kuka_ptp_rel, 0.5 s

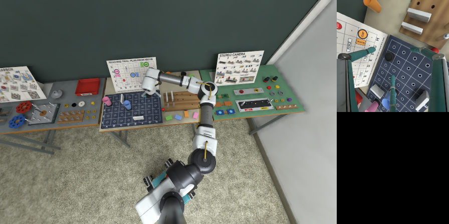R joints 95 53 -90 91 -114 82 76, 670 -319 148, 39 -23 -89, -72 53 -45, 117, tips 0 -65 199, 56 33 199, -56 32 200. Torso joints 347. Base. Head -36 62. Camera 64 -46 1033, 38 -27 -89, -59 -81 0

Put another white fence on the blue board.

PTP_REL {A1 -1.61, A2 2.87, A3 2.99, A4 -6.02, A5 5.48, A6 0.81, A7 8.17}
GRIP(117.7)
